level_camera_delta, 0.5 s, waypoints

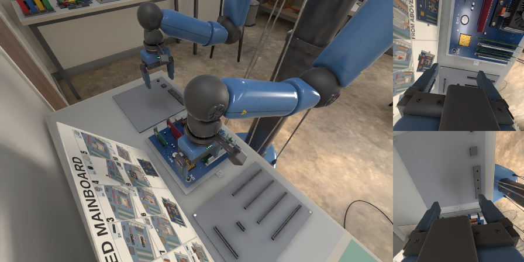R -134 429 595, 0 100 0, 79 1 62, 94. L 18 417 224, -1 100 1, 78 0 62, 94. Base. Camera 556, 2 78 62, 100 -3 0

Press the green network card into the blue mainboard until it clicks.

R500500500 L510498489499500499500 B500500500
